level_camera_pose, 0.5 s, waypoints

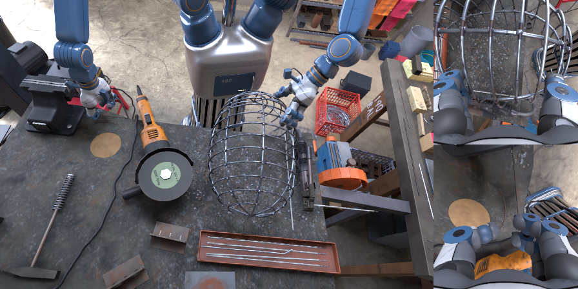R -348 653 511, 0 100 0, 30 0 96, 16, tips 0 -20 108, 15 19 109, -15 18 109. L 256 544 465, -49 85 -19, -3 20 98, 115, tips 0 70 116, 15 -69 117, -15 -68 117. Camera 739, 7 86 50, 100 -8 0
R413663378500600500530500596016t500500500i500500500m500500500 L564636366451585481497520598115t500500500i500500500m500500500

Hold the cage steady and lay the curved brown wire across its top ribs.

R414666378500600499530500596016t500499500 L564636366451585482498520598113t500498501i500502501m500502501
